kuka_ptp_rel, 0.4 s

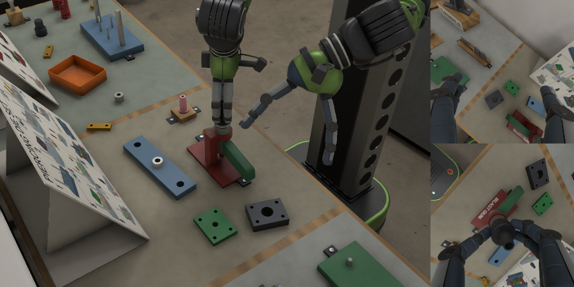R joints -38 50 31 -4 -108 -11, 578 168 142, 14 18 -97, 65 73 23, 31, tips 0 -25 144, 12 22 146, -12 24 146. L joints 27 6 109 48 -73 87, 611 391 252, 61 20 -77, 51 -84 19, 126, tips 0 75 145, 12 -74 147, -12 -74 147. Torso joints 830. Base. Camera 1070 819 823, -43 -59 -69, -81 59 0

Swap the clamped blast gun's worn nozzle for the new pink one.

R: PTP_REL {A1 -0.82, A2 -4.43, A3 8.55, A4 -14.70, A5 13.31, A6 -49.32}
R: GRIP(15.7)
R: SET_thumb({thumb_x 0.0, thumb_y 1.5, thumb_z 0.0})
L: PTP_REL {A1 0.13, A2 0.04, A3 -0.10, A4 0.12, A5 -0.05, A6 -0.10}
